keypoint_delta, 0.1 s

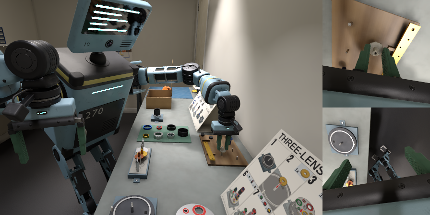R -241 245 373, 0 100 0, -96 0 -28, 110. L 283 460 754, 0 100 0, -100 0 -2, 24. Base. Camera 514, 0 34 94, 100 -1 0

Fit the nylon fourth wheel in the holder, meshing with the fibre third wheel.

R500500500 L500500500524500501476500500 B500500500
